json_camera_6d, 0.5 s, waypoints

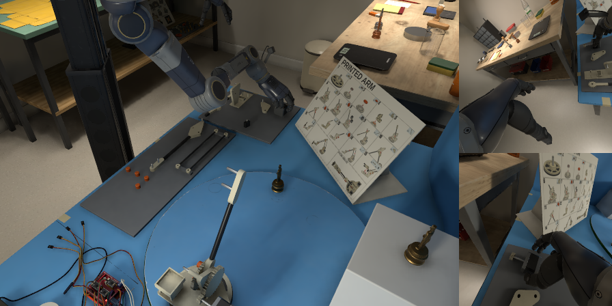R 204 -191 1402, 23 55 80, 75 43 -51, 54, tips 15 13 124, 24 81 126, 6 81 125, -10 40 66, -22 39 59. L -60 -556 1529, 1 76 65, -100 6 -5, 96, tips 15 12 123, 21 -106 124, 4 -106 125, -13 -107 122, -28 -104 102. Base. Camera 816, -1 -76 -65
{"right": {"position": [0.204, -0.191, 1.402], "rotation": [0.626, -0.715, 0.311, 0.746, 0.433, -0.506], "gripper": 0.054, "thumb": [0.015, 0.013, 0.124], "index": [0.024, 0.081, 0.126], "middle": [0.006, 0.081, 0.125], "ring": [-0.010, 0.040, 0.066], "little": [-0.022, 0.039, 0.059]}, "left": {"position": [-0.060, -0.556, 1.529], "rotation": [0.078, 0.646, -0.759, -0.997, 0.057, -0.054], "gripper": 0.096, "thumb": [0.015, 0.012, 0.123], "index": [0.021, -0.106, 0.124], "middle": [0.004, -0.106, 0.125], "ring": [-0.013, -0.107, 0.122], "little": [-0.028, -0.104, 0.102]}, "base": [0.000, 0.000, 0.000]}

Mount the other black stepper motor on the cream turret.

{"right": {"position": [0.204, -0.181, 1.411], "rotation": [0.626, -0.715, 0.311, 0.746, 0.433, -0.506], "gripper": 0.052, "thumb": [0.015, 0.015, 0.124], "index": [0.024, 0.079, 0.126], "middle": [0.006, 0.079, 0.125], "ring": [-0.010, 0.040, 0.065], "little": [-0.021, 0.039, 0.058]}, "left": {"position": [-0.060, -0.556, 1.529], "rotation": [0.078, 0.646, -0.759, -0.997, 0.058, -0.054], "gripper": 0.096, "thumb": [0.015, 0.012, 0.123], "index": [0.021, -0.106, 0.124], "middle": [0.004, -0.106, 0.125], "ring": [-0.013, -0.107, 0.122], "little": [-0.028, -0.104, 0.102]}, "base": [0.000, 0.000, 0.000]}
